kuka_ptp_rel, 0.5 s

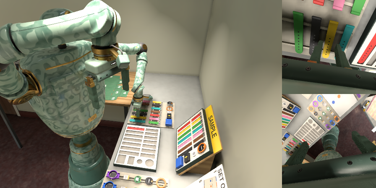R joints 142 22 -117 73 -89 122 -173, 463 -158 583, 3 0 -100, -10 -99 -1, 110. L joints 59 79 -114 127 60 -63 107, 208 348 50, 0 0 -100, 40 -92 0, 31. Torso joints 473. Base. Camera 790 -491 885, -46 70 -55, 83 55 -1

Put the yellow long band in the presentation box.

L: PTP_REL {A1 -0.93, A2 -0.93, A3 -0.14, A4 -1.15, A5 -1.20, A6 0.99, A7 0.39}
